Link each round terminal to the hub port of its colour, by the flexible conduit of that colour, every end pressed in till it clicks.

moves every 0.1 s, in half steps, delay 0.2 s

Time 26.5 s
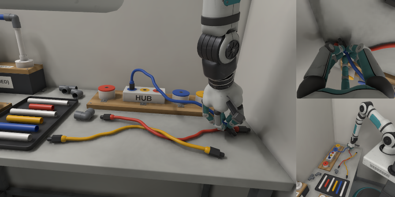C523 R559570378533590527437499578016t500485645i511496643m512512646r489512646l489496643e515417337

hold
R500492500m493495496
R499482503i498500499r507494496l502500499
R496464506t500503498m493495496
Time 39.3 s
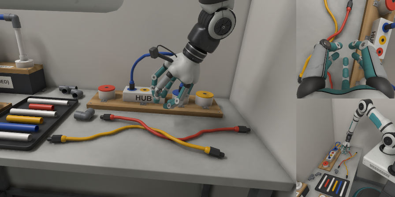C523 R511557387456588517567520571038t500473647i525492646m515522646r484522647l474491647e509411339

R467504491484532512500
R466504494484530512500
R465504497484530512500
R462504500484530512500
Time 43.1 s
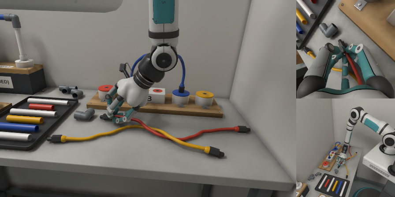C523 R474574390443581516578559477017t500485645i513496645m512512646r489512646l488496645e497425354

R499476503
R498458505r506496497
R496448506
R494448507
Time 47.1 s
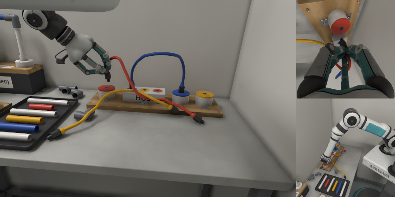C523 R460545425566568532558427535014t500486644i511496644m512511646r488511646l490497644e435415354

R496512506497504493500
R500510500
R501506497
hold
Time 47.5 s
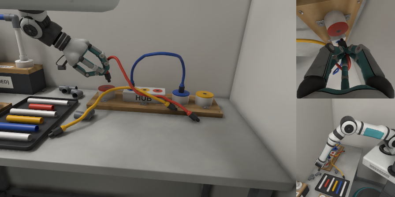C523 R458548428575561526551422537014t500486644i511496644m512511646r488511646l490497644e431425357

R501500497
hold
hold
hold
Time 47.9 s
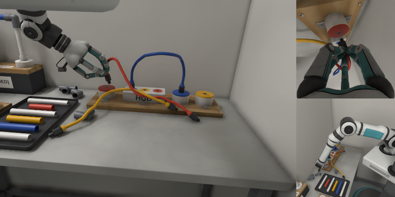C523 R458549428575561526551422537014t500486644i511496644m512511646r488511646l490497644e431426358

R501500497500500509500
R499504498499500516500
R499506498498500519500
R499506498498500519500
R499502498500500513500
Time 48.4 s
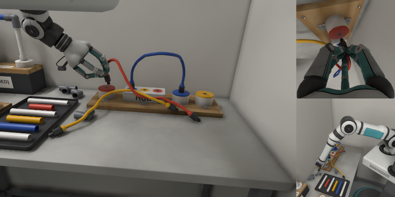C523 R458550429571565526555425537014t500486644i511496644m512511646r488511646l490497644e433424357

hold
hold
R500498496
R500502496
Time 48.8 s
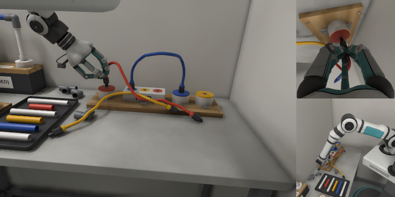C523 R457551429565572525562431538014t500486644i511496644m512511646r488511646l490497644e435422357

R500506496
R500508496
R501508497498500501500
R501508497
R504508498500500504500
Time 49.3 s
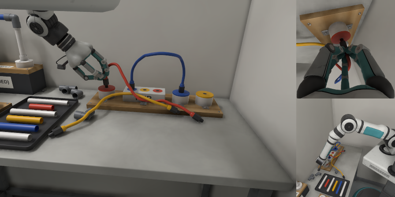C523 R457553428565572525562431538014t500486644i511496644m512511646r488511646l490497644e434423358

R505508497499500507500
R507508497497500508500
R505506497499500507500
hold
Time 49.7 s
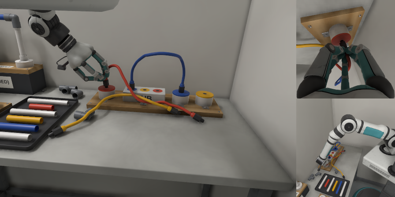C523 R457554429563574525564433538014t500487644i511497644m511511646r488511646l490497644e435423358

hold
hold
R505504496496500511500
R505506496492502521500
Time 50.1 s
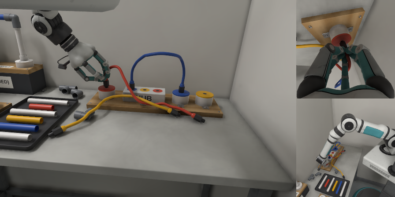C523 R458554429560576525566435539014t500487644i511497643m511511646r488511646l490497644e436422358

R506506495489502529500
R504508494489502532500
R506512493489502534500
R504514494489502534500
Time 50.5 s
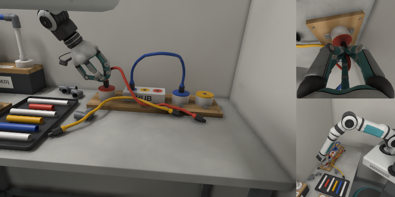C523 R458555429551584521573446541014t500487644i511497643m511511645r489511646l490497644e441419358

R504514494493500523500
Rr506496497
hold
R499498498500500500500
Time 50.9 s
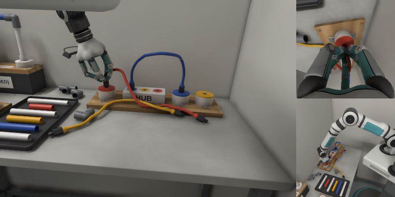C523 R458555428533593515583464543014t500487644i510497643m511511645r489511645l490497644e447416358

hold
hold
hold
hold
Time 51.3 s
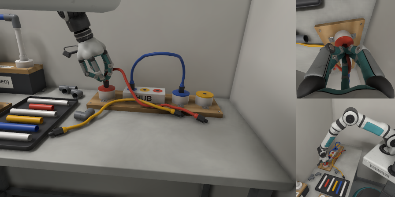C523 R458555429532593515583464543014t500487644i510497643m511511645r489511646l490497644e447415357

R501514493496500511500
R502524490494502520500
R504530489495504518500
R502536490495504509500
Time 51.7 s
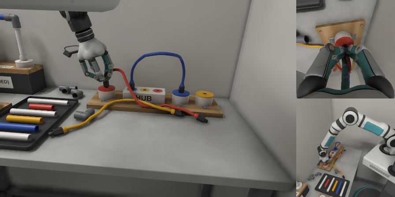C523 R458555428528595514585469543013t500487644i510497643m511511645r489511645l491497644e448415358

R500534491496506502500
R497536488496510502500
R497538488496512502500
R498538487497512504500
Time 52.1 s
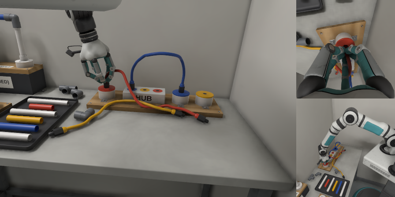C523 R458557428524596512588473539015t500487644i510497643m511513645r489512645l490498643e450417359

hold
hold
hold
R500526491t500499500i500499500m494496498r505495498l500498500
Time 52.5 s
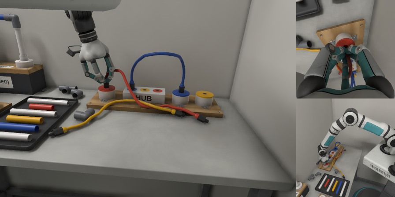C523 R458557428525596511590473534016t500487644i510497643m512513645r489513645l491498643e450417359

R502516495t500494501i506497502m498501500r501501500l493496502
R502510495t500488502i513495503m502507501r497507501l487495503
R500506496t500488502i514495503m504509502r496509502l485495503
Rm504509502r496508502
Rt500496501r497506501
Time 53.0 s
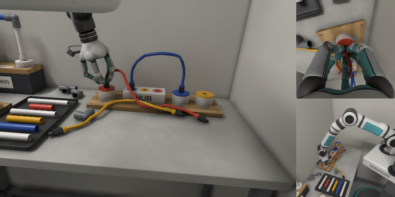C523 R457557429524597510590474534027t500479646i518494645m513516645r487517646l482494645e450417359

R504496494m501502500
R502496495500500500500i501500500
Rm500499500r499502500
R496496497t500498500i502500500m501501500r499503500l498499500
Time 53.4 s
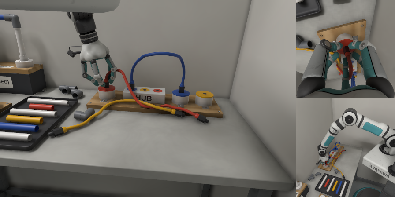C523 R458558428524597509590475534040t500473647i525491647m516523646r483523647l474492647e451417359

R475490490t500495500i505499500m503504500r497506500l495498500
R453480480499500498500t500493500i507498500m504505500r495507500l494498500
R451474466497490495500t500495500i505498500r497504500
R464472457496480491500r499500500
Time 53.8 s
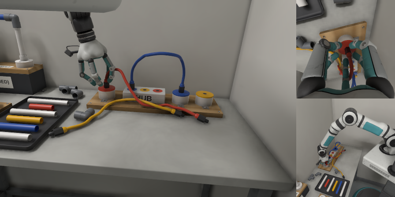C523 R454557427524597509590474534046t500470647i528491646m518524646r481527647l472491647e449417358

R496476458492472488500r501498500
R524482462490468487500
R536486463487466486500
R537484465487466486500
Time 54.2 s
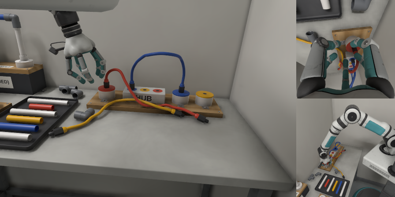C523 R450551419530595509581470549053t500466647i532490647m520527646r480528647l468490647e444410354

R536484463487466486500
R538484462489466485500
R538484462488466488500
R538484464488466488500
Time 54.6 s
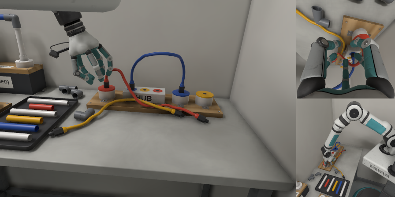C523 R458548412537593509563468571052t500466647i532490647m520527647r480528647l468490647e446405352

R538486464485466487500
R536486463485466487500
R538484462485466487500
R539484462485466487500
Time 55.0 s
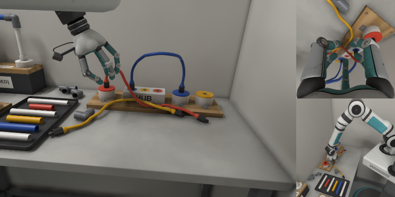C523 R466546405543590511539471587052t500466647i532489647m520527647r480528647l468490647e448401349

R540486463484468490500
R539488466484468490500
R543492469483468488500
R544494471483468488500
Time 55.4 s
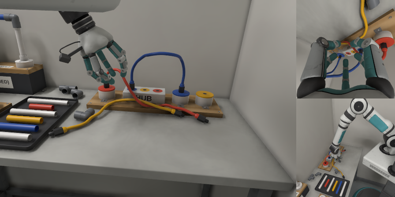C523 R475543398547587512514479597052t500466647i532489647m520527647r480528647l468490647e451397346

R544498472484468490500
R548502475482466491500
R551506478481468489500
R553510482481468489500
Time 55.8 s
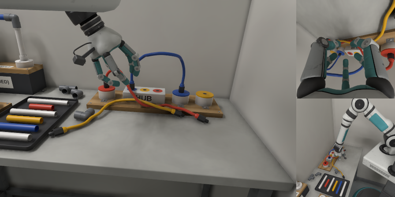C523 R484542392551585513488492599052t500466647i532489647m520527647r480528647l468490647e455395344

R553516486482468491500
R557520489481468492500
R558524492481468492500
R560526496481468492500
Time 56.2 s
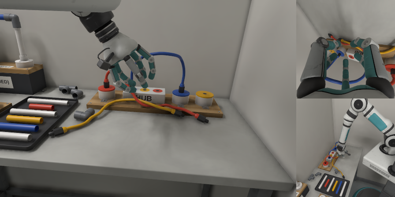C523 R496545389554583515464507593052t500466647i532489647m520527647r480528647l468490647e461396346

R563528497482468491500
R563528497482468491500
R562528495481468492500
R562528495481468493500
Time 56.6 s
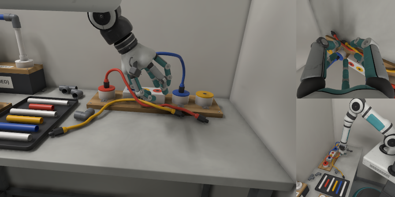C523 R509551389556582516444523580052t500466647i532489647m520527647r480528647l468490647e469401350

R556526496484470494500
R547522497488476494500
R534514497493484494500
R521508497494488496500
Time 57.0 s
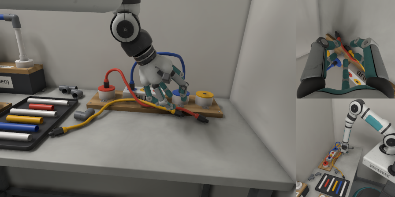C523 R521557389556581518429535561052t500466647i532489647m520527647r480528647l468490647e479407352

R512502497
R505500497
hold
hold
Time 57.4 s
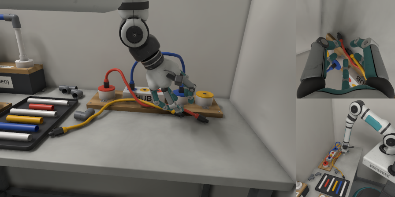C523 R526559389556580519426539555052t500466647i532489647m520527647r480528647l468490647e483410352

hold
R508512498502500504500t500499500i501500500m500501500r499501500l499500500
R516526501503500505500
R523536502
R524538504
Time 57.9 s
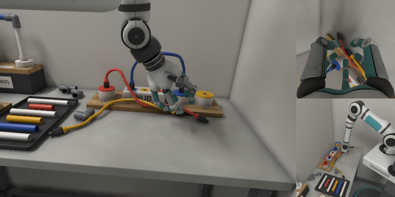C523 R527561389555581519425538555053t500466647i532489647m520528647r480528647l468490647e484411352

R521534503
R517526503
R511516504
R505508511
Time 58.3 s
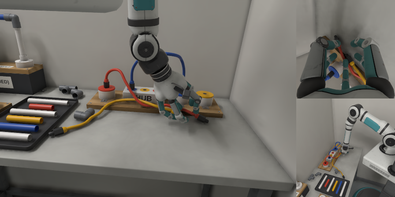C523 R531569391555582519425537555054t500465647i533489647m520528647r479529647l467489647e488418355

R502502519
R500500524
R498500523500498500500
R496498520500494500500
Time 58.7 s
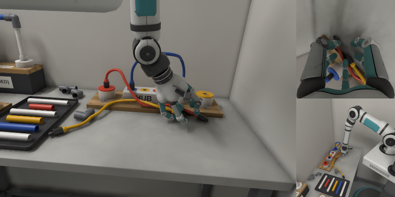C523 R532571394555582520425537555053t500465647i533489647m520528647r479527646l467489647e489421356

R488498512501486502500
R478498506501482502500
R472498502500480500500
R470498501500480500500t500502500i498500500m499499500r501499500l502500500
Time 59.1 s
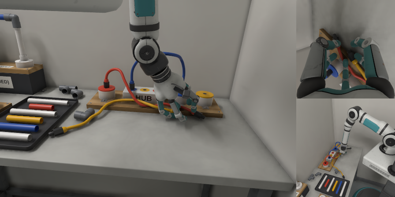C523 R530571398553582523421536550054t500465647i533489647m520528647r480528646l467489647e488422356

R469500504500486500500t500506500i495501500m497496500r503496500l505501500
R472500507500490500500
R482500504t500502500i498501500m499499500r501499500l502501500
R494500501t500508497i489504496m494491496r507492496l511504496
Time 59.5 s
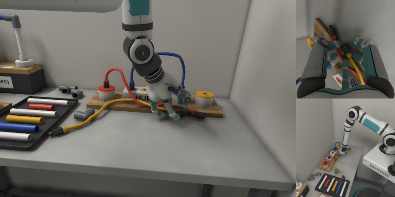C523 R523571400550582529416537540048t500469647i530490647m519526647r481525646l470490647e485421357

R499500498t500501500i499501500m499498500r501500500l501501500
Rr500501501
Rt500497501
Rr498503502
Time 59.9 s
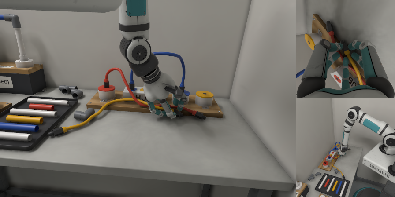C523 R522571400549582530415537539037t500473646i525492645m515521645r485521645l475492645e484421357

hold
R499498498502502499500t500503500i497501500m498498500r501499501l503501500
R497498499501504497500t500507500i494502500m496495500r504495500l506502500
R496498500501506497500t500510500i491503500m495492500r506492500l509503500
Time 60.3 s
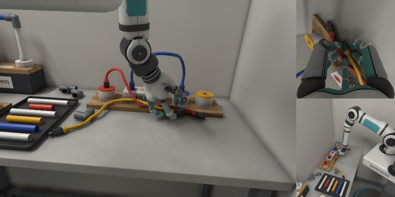C523 R522571400549582530416537539041t500471647i527491647m516523646r483523647l473491647e484421357

R496498500501504497500t500506500i490503500m494492500r504495499l510503500
R496498500t500505500i495501500m497496500r504495500l505501500
R496500500t500503499i496501498m497497498r504496498l504501498
Rt500513493i483505489m489485489r513484489l517505489
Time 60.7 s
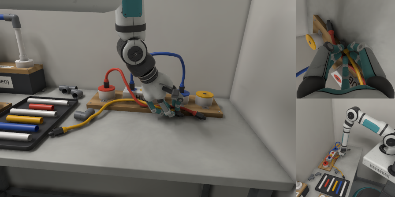C523 R521571401552581529417538542025t500480647i518494647m512516647r487516647l482494647e482422358

Rt500502500i498501500m497498499r503498499l502501500
Rt500506497i491503496m490492494r509492494l509503496
Rr510493494
Rt500497501i504499502m497503500r503503500l496499502
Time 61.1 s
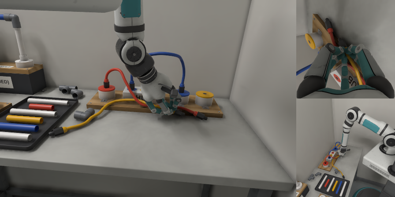C523 R520572401552581529417538542015t500487645i511496644m512510645r488510646l489496644e481422358

Rt500501500i499501500m494498498r506498498l501500500
Ri498501499m493497497r507497497l502501499
R501496497t500504499i495502498m492495496r508495496l505502498
R500490496t500497502i505498503m498503501r502503501l495498503
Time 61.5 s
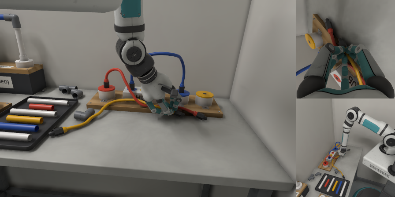C523 R520572401552581529417538541015t500486645i510496644m512511646r488511646l490496644e481422358

R501482493i506498503m497503501r503503501l494498503
R500466487m497503501r504503501
R499448483m495502500r504502500
R499444483r505501500
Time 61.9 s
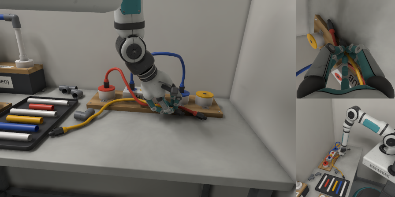C523 R520569400552581529417538541018t500484646i514495646m512513647r488513647l486495646e481421358

R499450485m494501499r505500499
R501466488r506500498
R501480493m493500498r506499498
Rm493499498r507499498
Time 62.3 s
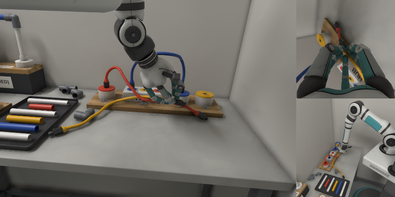C523 R520558397552581529417538541020t500484647i515495646m512515648r488515648l485495646e480409352

R501496497r507498497
Rm492498497r508498497
hold
R501498497m491498497r509497496
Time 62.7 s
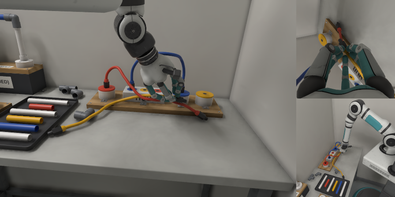C523 R520557397552581529417538541020t500484647i515495646m512514648r488515648l485495646e480408352

hold
Rm491498496
Rm490498496r510497496
R501498497501500502500
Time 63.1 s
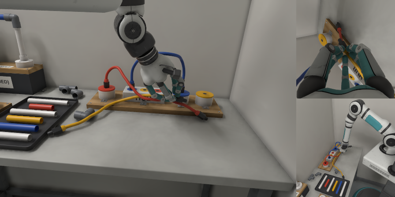C523 R520557397552581529417538541019t500484647i515495646m511514648r488514648l485495646e480408352

R494492496502502508500m490498496r511497496
R486484493501506517500r511497495
R479478492502508528500m489498496r512497495
R474474492501510535500r512497495
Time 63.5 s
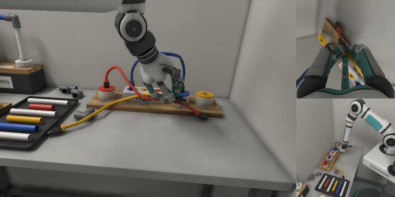C523 R519556397549582529416535543019t500484647i515495646m511513647r488514647l485495646e481407351

R474474492503510539500
R473474495505510538500m488498496r512497495
R478480499506510537500r513497495
R481484507507508539500
